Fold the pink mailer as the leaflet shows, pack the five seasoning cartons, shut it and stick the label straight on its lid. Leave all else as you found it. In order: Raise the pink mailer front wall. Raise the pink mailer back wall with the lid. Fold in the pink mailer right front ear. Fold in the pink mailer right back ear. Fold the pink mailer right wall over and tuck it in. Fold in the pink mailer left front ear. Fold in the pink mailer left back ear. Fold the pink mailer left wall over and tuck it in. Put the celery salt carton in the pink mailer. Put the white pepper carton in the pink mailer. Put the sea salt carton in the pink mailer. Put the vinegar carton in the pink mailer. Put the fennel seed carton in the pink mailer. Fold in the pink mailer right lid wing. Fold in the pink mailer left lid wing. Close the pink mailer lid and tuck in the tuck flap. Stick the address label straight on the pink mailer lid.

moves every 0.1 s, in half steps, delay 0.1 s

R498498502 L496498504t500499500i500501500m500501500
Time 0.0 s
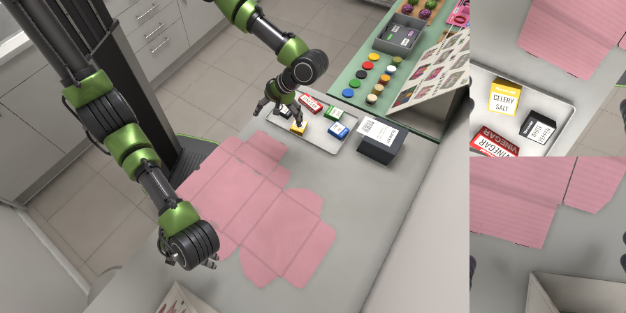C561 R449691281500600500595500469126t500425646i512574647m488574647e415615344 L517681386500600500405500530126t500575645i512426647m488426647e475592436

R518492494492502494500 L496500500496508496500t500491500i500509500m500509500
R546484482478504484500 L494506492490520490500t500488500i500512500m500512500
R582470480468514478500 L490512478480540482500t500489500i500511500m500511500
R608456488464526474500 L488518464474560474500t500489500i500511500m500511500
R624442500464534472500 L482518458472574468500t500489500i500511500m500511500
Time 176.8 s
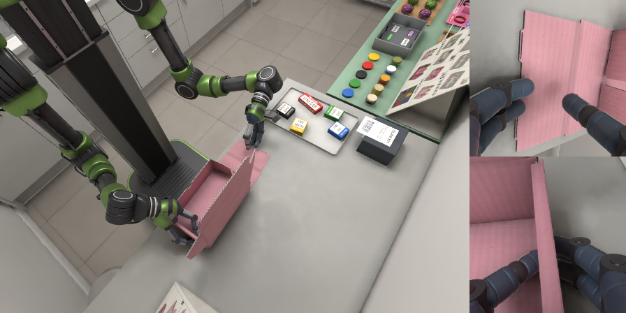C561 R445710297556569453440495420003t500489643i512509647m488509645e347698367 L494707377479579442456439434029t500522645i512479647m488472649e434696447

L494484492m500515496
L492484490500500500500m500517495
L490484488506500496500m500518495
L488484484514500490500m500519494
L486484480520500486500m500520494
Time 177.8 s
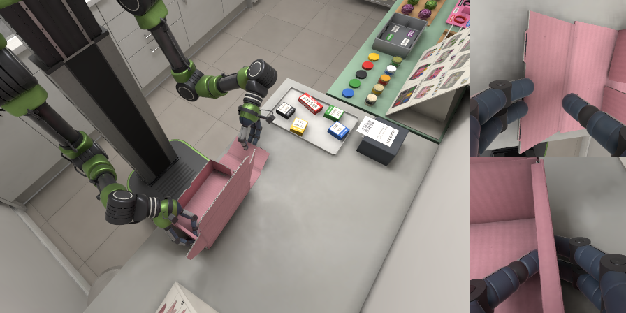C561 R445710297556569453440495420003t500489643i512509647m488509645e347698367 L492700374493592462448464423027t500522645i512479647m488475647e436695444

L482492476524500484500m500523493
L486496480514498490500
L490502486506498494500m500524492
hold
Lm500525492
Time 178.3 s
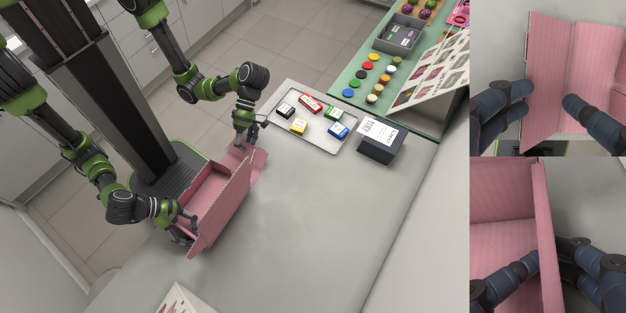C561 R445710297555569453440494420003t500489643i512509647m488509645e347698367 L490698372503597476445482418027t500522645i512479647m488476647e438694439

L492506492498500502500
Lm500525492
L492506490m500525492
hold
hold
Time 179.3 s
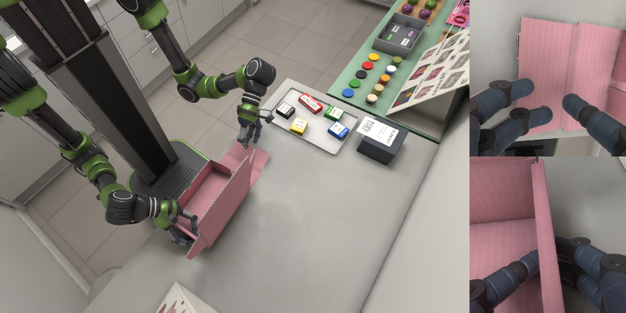C561 R445710296556569453440495420003t500489643i512509647m488509645e347698367 L493699375494593464447467422015t500522645i512479647m488500640e438695442

L518548530466500522500m500481506
L510546516470500520500m500481506
L502536502476498516500
L492522488m500494502
L486508482492500504500m500497501
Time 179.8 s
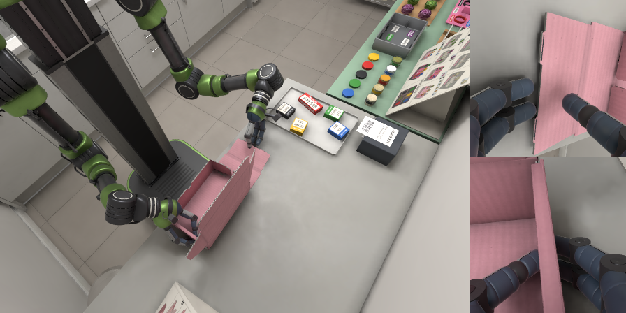C561 R445710296556569453440495420003t500489643i512509647m488509645e347698367 L495708379481581444454443432024t500522645i512479647m488482646e435696447

L486488482494500502500
L490476486494500504500
L490466486494500504500
L486462482492500504500
L482454476492498502500
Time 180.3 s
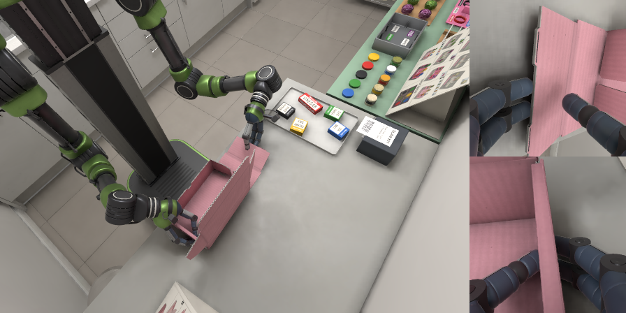C561 R445710296556569453440495420003t500489643i512509647m488509645e347698367 L493704376479578441456438435025t500522645i512479647m488479647e434696447

L478446470494498502500
L476438466
L474438462
L472442460
L468448454i500502500
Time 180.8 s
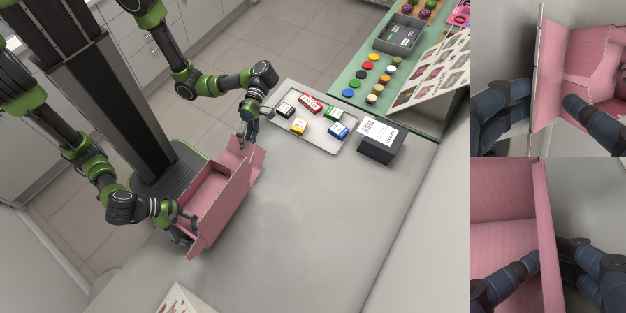C561 R445710296556569453440495420003t500489643i512509647m488509645e347698367 L488693369479576438457436436026t500522645i512479647m488479647e434696446

L466452450
L464456448
L462464444m500502500
L460472442
L462480444i500499500m500502499
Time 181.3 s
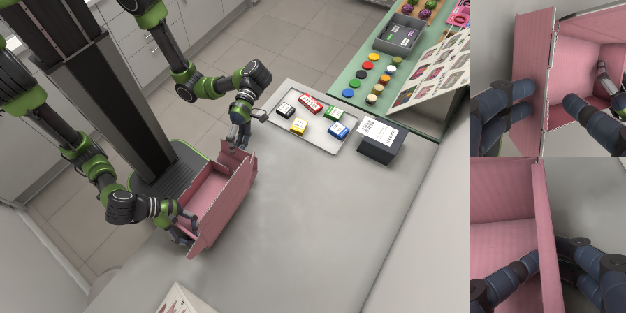C561 R445710296556569453440495420003t500489643i512509647m488509645e347698367 L481683359479576438457436436025t500522645i512480647m488479647e436695442

L464484450498500500500m500503499
L464492450m500505499
L464498448m500506499
L464506448
L466510452m500505500
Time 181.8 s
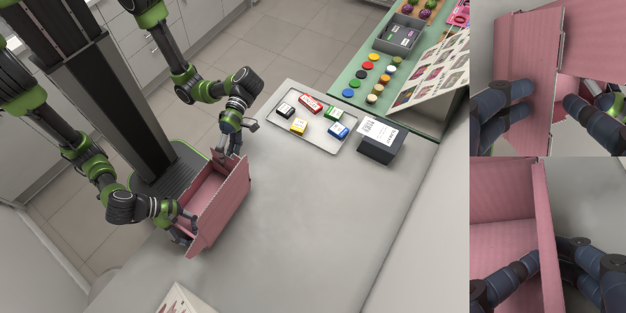C561 R445710296556569453440495421003t500489643i512509647m488509645e347698368 L474680348479576438457436436026t500522645i512479647m488479646e436695439

L470516456
L468528452m500509500
L470540456m500510499
L476544466m500509498
L484542480
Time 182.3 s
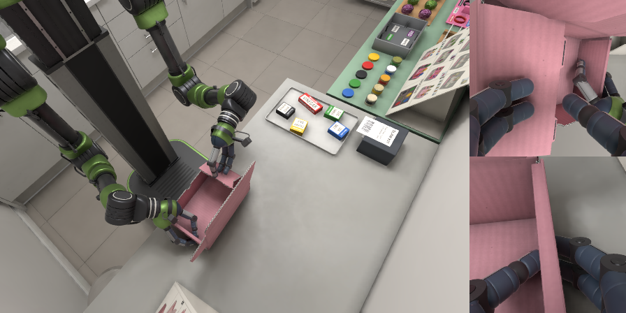C561 R445710296556569453440495420003t500490643i512509647m488509645e347698367 L468685339479576438457436436023t500522645i512479647m488483646e434695437

L492534488m500501500
L496522496m500497501
L498510498m500495501
Lm500494501
Lm500493501
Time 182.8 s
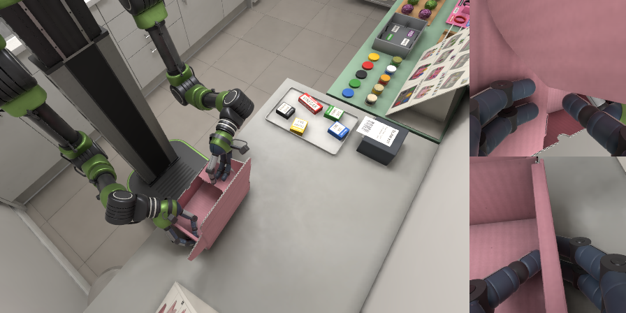C561 R445710296556568453439494421003t500490643i512509647m488510645e347698368 L467690337479575438457436436022t500522645i512481646m488485645e431696439

Li500498501m500493502
Lm500492502
Lm500492502
Lt500501500i500498500m500491501
L504492504t500509500i500491499m500481501
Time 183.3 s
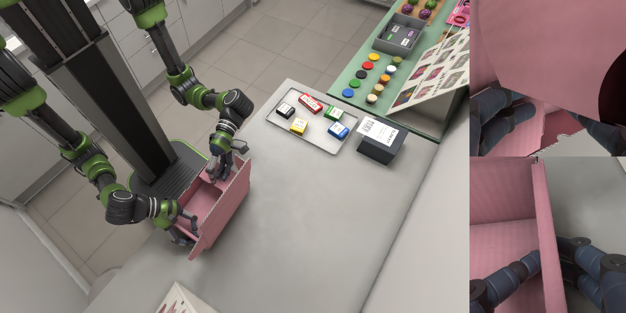C561 R445710296556568453439494421003t500490643i512509647m488510645e347698368 L467690337479576438457436436024t500522645i512479647m488482646e431696439

L510476510498500502500t500517501i500483500m500470500
L522464526496500502500t500524501i500477500m500461498
L538458542492498502500t500526500i500474500m500455494
L550466556490498504500t500519499i500480499m500461492
L556480564490498504500t500511499m500471492
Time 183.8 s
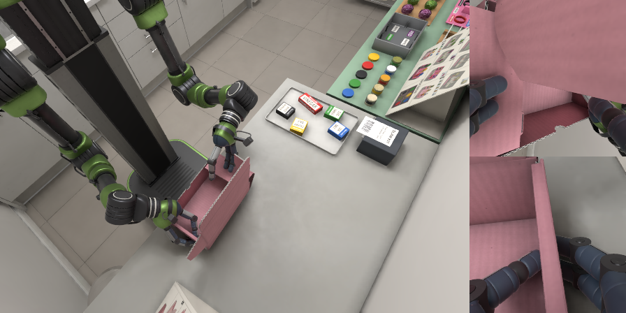C561 R445710296556568453439494421003t500490643i512509647m488510645e347698368 L471684342479574436458434438086t500550646i512452647m488441645e433695438

L560494566488496502500m500495499
L560506566488494502500m500515505
L556524560486492500500m500520507
L552540550486492500500m500516505
L538558532484490500500
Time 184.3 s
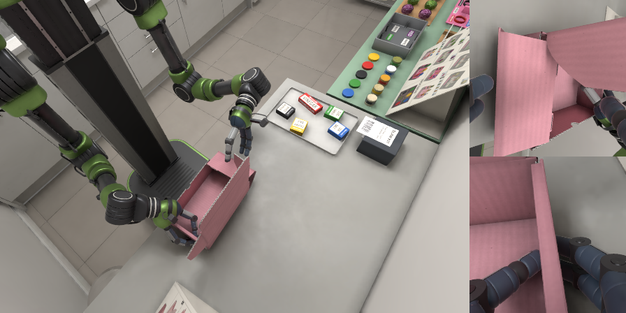C561 R445710296556568453440494421003t500490643i512509647m488510645e347698368 L483684355480567428462427443098t500556645i512445646m488439645e434696443

L524570512484490500500
L508570496484490502500
L494560486486492502500
L484536476488492502500
L476506468486492502500
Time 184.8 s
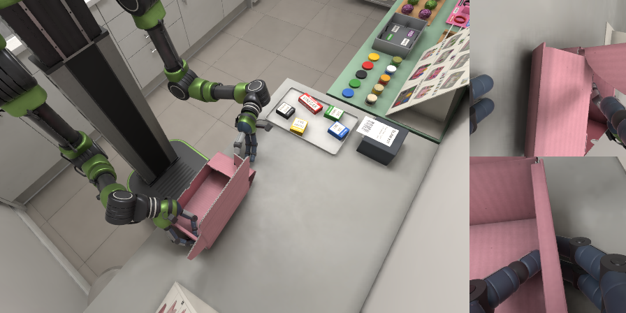C561 R445710296556568453440494421003t500490643i512509647m488510645e347698368 L487697356484558420466421449095t500557645i512444646m488444647e427697448

L474480466484492504500
L474464468480490506500
L476460468478490508500
L474462466476488508500
L476470468478490508500
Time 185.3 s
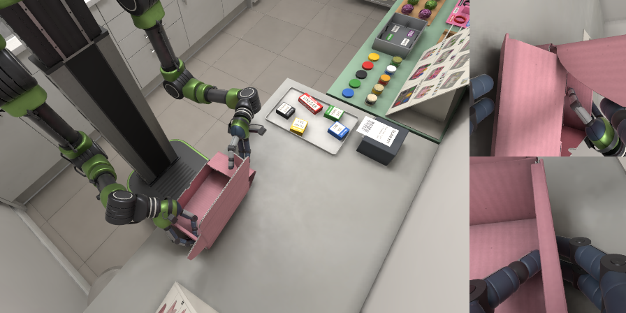C561 R445710296556568453440494421003t500490643i512509647m488510645e347698368 L482693349488546412472413458095t500557645i512444646m488444647e422698450

L478478472482492506500
L484486480488496504500m500502500
Lm500503500
L496496494m500504500
Lm500506501
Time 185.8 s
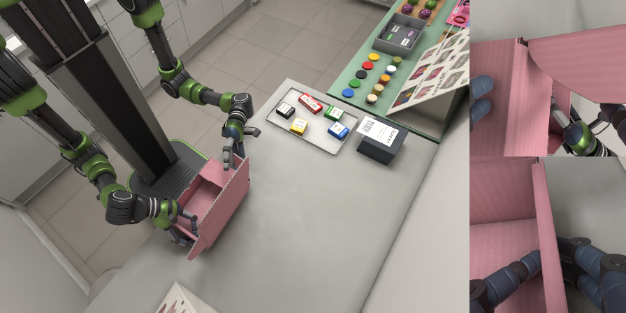C561 R445710296556568453440495420003t500490643i512509647m488510645e347698368 L478688344491537408477409466097t500557645i512444646m488441646e419698452

hold
Lm500507501
L498500496498498502500t500495500i500506500m500510501
L494498496496494502500m500508501
L490498496494492500500t500495500i500506500m500508501
L488502500494492500500t500495500i500506500m500507501
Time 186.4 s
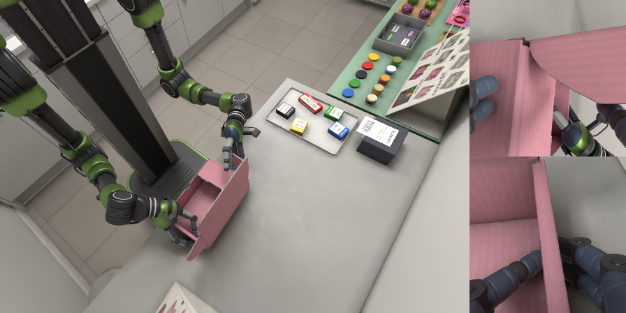C561 R445710296556568453440495420003t500490643i512509647m488510645e347698368 L478688344492536407478409466089t500553645i512449646m488443646e418698452

L488506504494492500500t500495500i500506500
L490510504496492500500t500495500i500506500
L490512502498490496500t500495500i500506500
L492512500502490494500t500495500i500506500
L494512498506488492500t500495500i500505501m500507501
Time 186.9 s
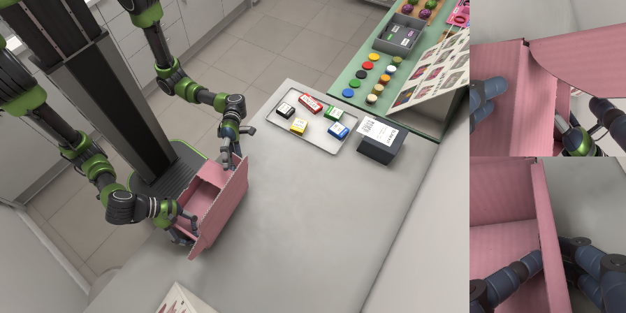C561 R445710296556567452439494421003t500490643i512509647m488510645e346698368 L477690345500535406477409466076t500545645i512458646m488444646e413698456

L494514498506488490500t500495500i500505500m500502500
L494514498508488488500t500495500i500505500
L494516496512488484500t500495500i500505500m500500501
L494516494520488478500t500495500i500505500
L494516494526488472500t500495500i500505500
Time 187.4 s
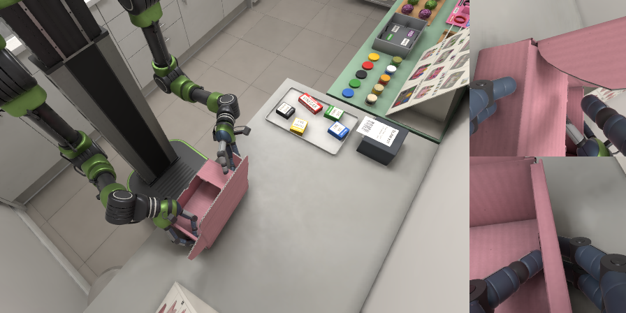C561 R445710296556567452439494421003t500490643i512509647m488510645e346698368 L476692345511541409472414458065t500538645i512465646m488446646e411697458

L494514494532488468500t500495500i500505500
L494518494536488466500t500495500i500505500
L492520492540490464500t500495500i500505500m500499500
L494522492542492462500t500495500i500505500
L494522494544494458500t500495500i500505500
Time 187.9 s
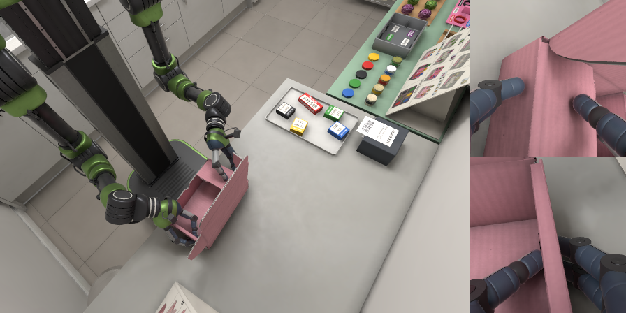C561 R445710296556567452439494421003t500490643i512509647m488510645e346698368 L475697344530557424458436436055t500531645i512472646m488446647e410697460

L496526496548494456500t500501500i500505500
L496528494550496456500t500495498i500503499m500504500
L498528494554496454500
L500526494554496456500t500494499m500505500
L502520498542498462500i500503500
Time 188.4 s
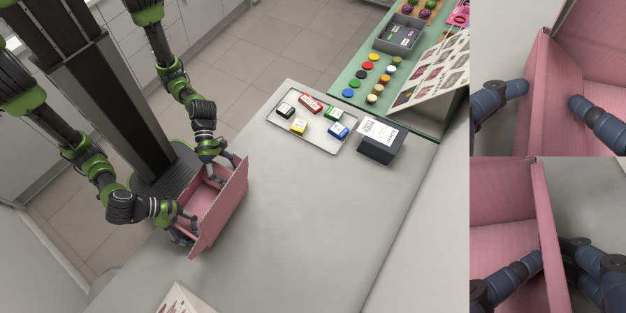C561 R445710296556567452439494421003t500490643i512509647m488510645e346698368 L475702343553567448446479418047t500526644i512476646m488449647e414698458

L504516502526498474500t500496500i500505499m500504500
L506512506510500482500t500496500i500507499m500504500
L508510506502500488500t500495500i500508499m500505500
L510508506498500492500t500494499i500508499m500505500
L510506506496500492500t500492499i500508499m500506500
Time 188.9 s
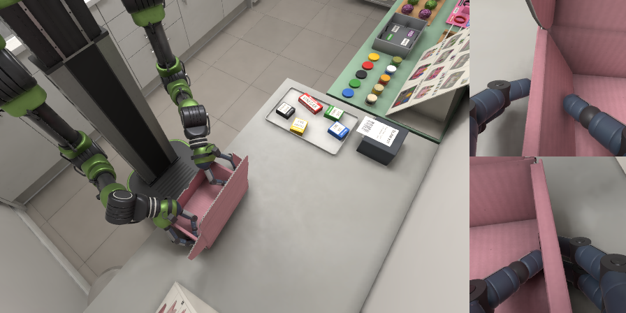C561 R445710296556567452439494421003t500490643i512509647m488510645e346698368 L475705344565563458446500416037t500522644i512480646m488455647e416698456

L510504506494500494500t500491498i500508498m500506500
L510504506494500494500t500490497i500508498m500507499
L508502506496500494500t500490497i500509498m500507499
Lt500488497i500510498m500506500
L506500502506500494500t500487496i500510497m500505499
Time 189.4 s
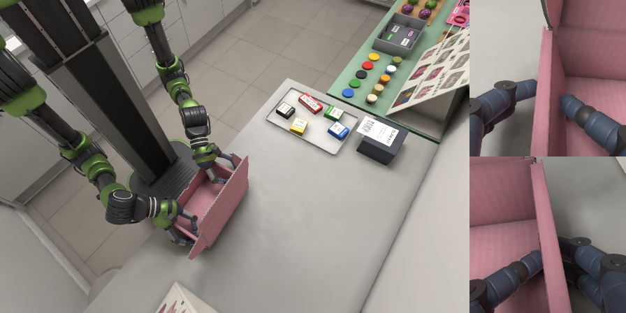C561 R445710296556567452439494421003t500490643i512509647m488510645e346698368 L476705345567559456445500416027t500518644i512485645m488464646e415698459

L508498502510500492500t500486496i500510497m500504500
L508498502510500494500t500485494i500511496m500504499
Li500512496
Lt500484494i500513496m500503500
Lt500483494i500514495m500502500
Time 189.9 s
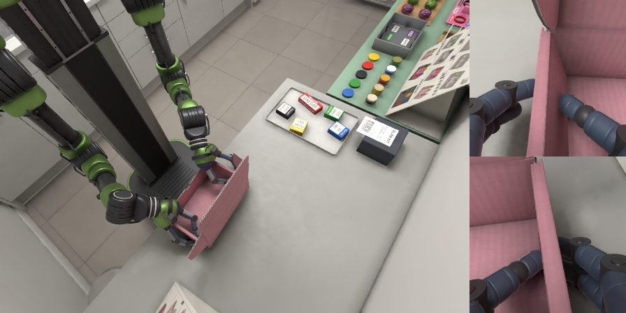C561 R445710296556567452439494421003t500490643i512509647m488510645e346698368 L477705344569559459445506416023t500518644i512485646m488470645e415698458

Lt500482493m500502500
Lm500502499
L502498502500498502500t500492497i500507498m500501500
L496496504500498506500t500501500i500500501m500499500
L492496504502498510500t500502500i500498500m500497501
L490500506504498514500t500503500i500497500m500495501
L490506506508498518500t500502500i500497499m500496500
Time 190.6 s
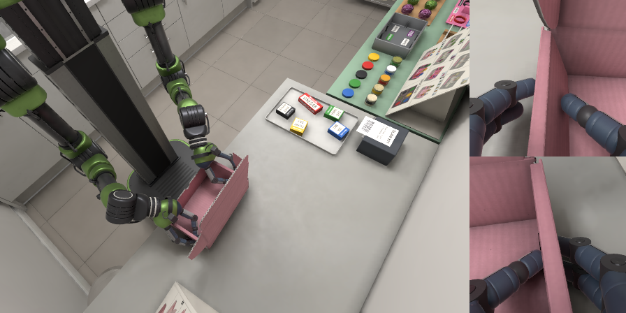C561 R445710297556567452439494421003t500490643i512509647m488510645e346698368 L476705345567562460446504416027t500521645i512483647m488470646e415698457

L486510508512498522500m500500499
R500514500500498498500 L484512508514500526500m500503500
L484514510516500528500t500499499m500506500
L484514510516500532500m500507500
L484514510518500532500t500498499
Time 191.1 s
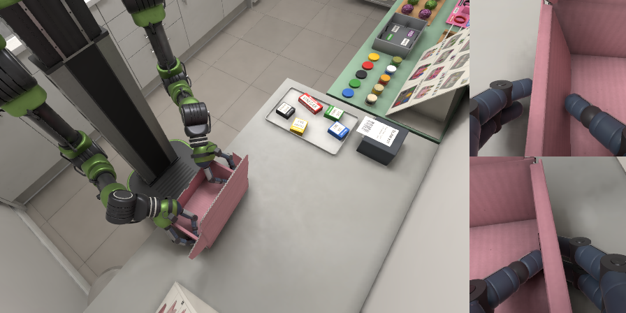C561 R445710297557567452440494421003t500490643i512509647m488510645e346698368 L473707347556576466446502416030t500524645i512480646m488472646e417698453

L484514510516500530500
L486512508514500524500t500497499
L490510506510500518500
L494506504
Lt500497500
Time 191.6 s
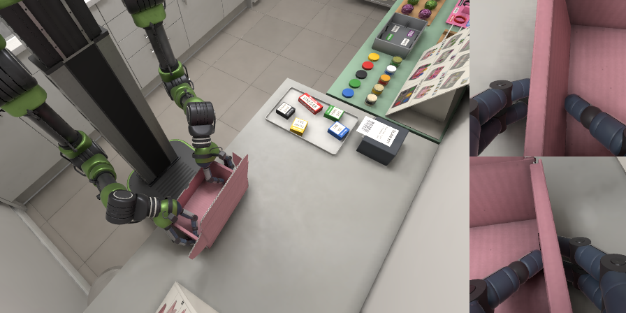C561 R446710297557567452440494420003t500490643i512509647m488510645e346698368 L469710349540588474446500416028t500523644i512480646m488476645e420698447

hold
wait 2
L502500502t500501500i500504500m500502501
Lt500502501
L504502504m500503501
L502502504i500499500m500504500
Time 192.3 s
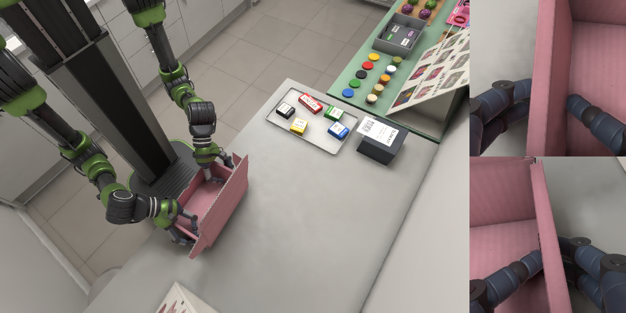C561 R446710297557567452440494420003t500490643i512509647m488510645e346698368 L469710349539588474446500416028t500525645i512482646m488477646e420697447

L502502504m500504500
L502502504m500504500
L504502504m500504500
Lt500499499m500504500
Lm500504500
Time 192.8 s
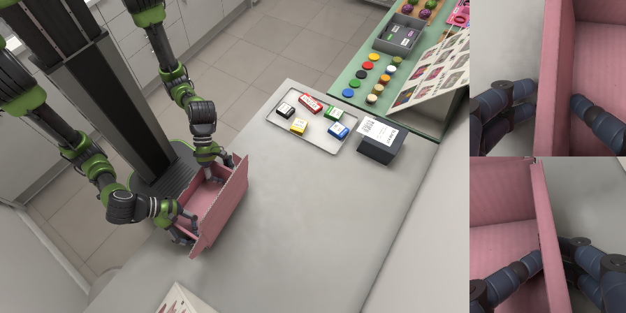C561 R445710297557567452440494420003t500490643i512509647m488510645e346698368 L470710350539588474446499416029t500528646i512481646m488483646e420698447

L502502502t500499499m500504500
Lt500499500m500504500
Lt500500501m500504500
Lm500504500
Lt500498500m500501500
Lt500485495i500509497m500508496
Lt500473490i500518493m500517492
Lt500466485i500523490m500523488
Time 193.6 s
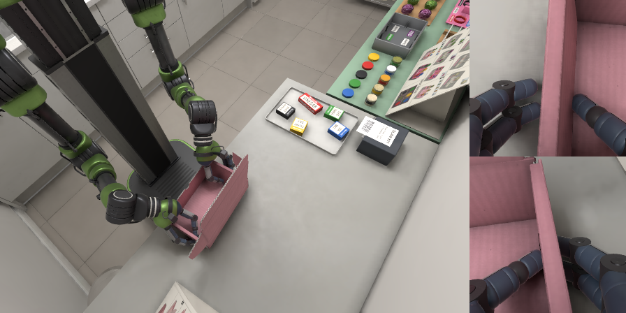C561 R446710297557567452440494420003t500490643i512509647m488510645e346698368 L470710350539588474446500416024t500528645i512485645m488489646e420698448

Lt500469486i500517492
Li500518492m500525487
Lt500483493i500517493m500524488
R500514502
Lt500483493
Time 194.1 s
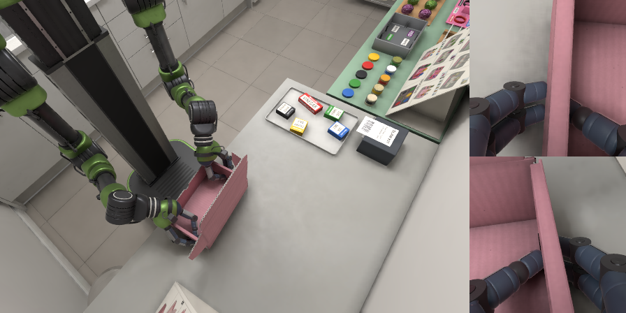C561 R445710296557567452440494420003t500490643i512509647m488510645e346698368 L470710351540588475446500416003t500514641i512493643m488494644e420698448

Li500517492
L498498496
L498496496494500504500
L498496498488500506500
L500496498484500510500
L500496498484500510500
L500496498484500510500
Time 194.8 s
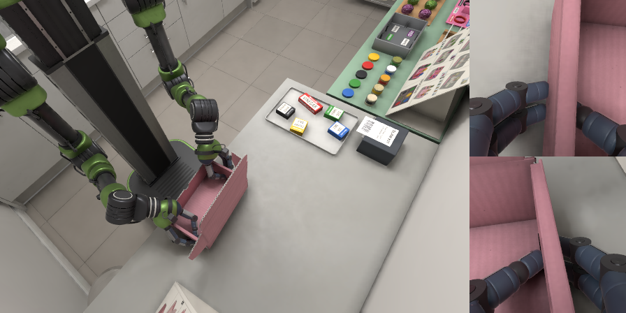C561 R445710296557567452440494420003t500490643i512509647m488510645e346698368 L470710351537588471446495416003t500515642i512494643m488494645e419698449

L500496498484500510500
L500496498484500510500
L500494498484500508500
L500496498486500506500
L500498498490500506500
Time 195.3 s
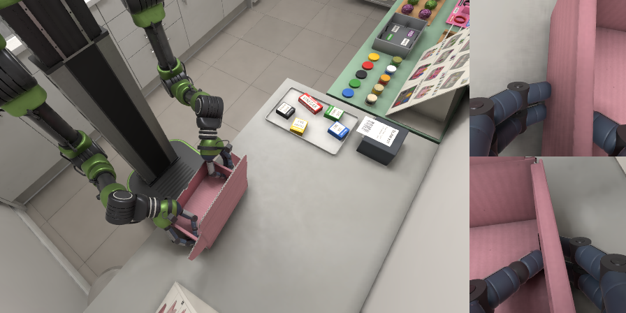C561 R445710296557566452440494420003t500490643i512509647m488510645e346698368 L470710351531587461447481417004t500516643i512496643m488494645e417698453

L500498496
Lt500480490i500513493m500524487
hold
hold
L498498494504500496500
L496500494510500492500
